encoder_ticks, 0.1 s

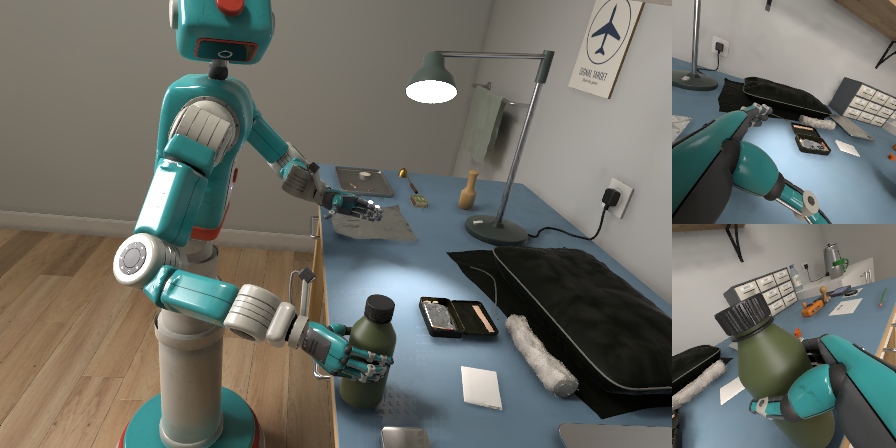R joints -14 34 43 95 77 -22 43, 330 -435 89, 92 32 -22, 34 -94 3, 53, tips 10 1 82, 13 66 83, 3 62 83, -8 64 81, -19 63 71. L joints 50 26 -78 122 -22 -54 146, 336 -94 118, 25 -94 -24, -97 -24 -6, 63, tips 10 25 70, 14 -88 70, 3 -88 71, -8 -88 68, -21 -83 54. Torso joints 260. Camera 202 -912 481, 11 90 -42, 99 -6 12
1891,2430,2541,3131,2922,1796,2541,53,10,1,82,13,66,83,3,62,83,-8,64,81,-19,63,71,2615,2340,1158,3442,1801,1436,3715,63,10,25,70,14,-88,70,3,-88,71,-8,-88,68,-21,-83,54,260

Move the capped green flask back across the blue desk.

1891,2428,2540,3130,2930,1799,2533,38,15,51,63,13,39,84,3,49,81,-8,55,81,-18,62,71,2615,2340,1158,3442,1801,1436,3715,63,10,25,70,14,-88,70,3,-88,70,-8,-88,68,-21,-84,54,260
